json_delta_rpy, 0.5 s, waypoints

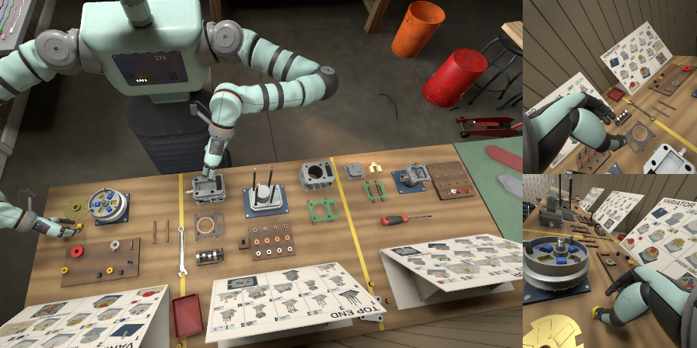R 444 -340 40, -29 33 -90, 73 68 2, 14, tips 13 21 104, 13 59 105, 5 36 62. L 407 134 279, -5 -26 -97, -98 17 0, 30, tips 13 -18 105, 18 -61 105, 4 -60 105. Base. Camera 775 202 965, -43 10 -89, 14 99 5

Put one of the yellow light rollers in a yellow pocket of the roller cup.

{"right": {"position": {"x": 3.2, "y": 3.2, "z": -0.5}, "rotation": {"roll": -16.5, "pitch": -13.8, "yaw": 40.1}, "grip": 0.17, "thumb": {"thumb_x": 0.2, "thumb_y": 0.3, "thumb_z": 0.0}, "index": {"index_x": -0.1, "index_y": -0.8, "index_z": 0.0}, "middle": {"middle_x": -0.1, "middle_y": 0.1, "middle_z": 0.2}}, "left": {"position": {"x": -0.2, "y": 0.0, "z": 0.1}, "rotation": {"roll": -0.1, "pitch": 0.0, "yaw": 0.0}, "thumb": {"thumb_x": -0.2, "thumb_y": 0.0, "thumb_z": 0.0}, "index": {"index_x": 0.0, "index_y": 0.4, "index_z": 0.1}, "middle": {"middle_x": 0.0, "middle_y": -0.7, "middle_z": 0.2}}, "base": {"forward": 0.0, "left": -0.2, "turn_left": 0.0}}
